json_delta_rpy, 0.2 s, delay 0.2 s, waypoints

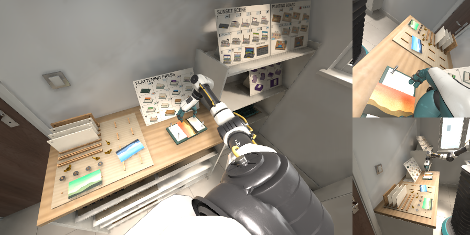R 440 -471 115, -5 -2 -100, 33 94 -3, 69, tips 14 5 124, 24 89 125, 7 89 125, -10 40 66, -22 39 60. Base. Head -40 46. Camera 55 -58 707, 53 -44 -73, -64 -77 0

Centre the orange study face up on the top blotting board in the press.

{"arm": {"position": {"x": -3.0, "y": 0.6, "z": -8.5}, "rotation": {"roll": 1.1, "pitch": -2.6, "yaw": 9.2}, "thumb": {"thumb_x": 0.1, "thumb_y": -0.2, "thumb_z": 0.0}, "index": {"index_x": 0.0, "index_y": -1.0, "index_z": 0.4}, "middle": {"middle_x": 0.0, "middle_y": -0.5, "middle_z": 0.0}, "ring": {"ring_x": -0.1, "ring_y": 0.0, "ring_z": -0.7}, "little": {"little_x": 1.0, "little_y": 0.5, "little_z": -0.2}}, "base": {"forward": -0.2, "left": -0.3, "turn_left": 0.0}, "head": {"pan": 0.2, "tilt": 0.0}}
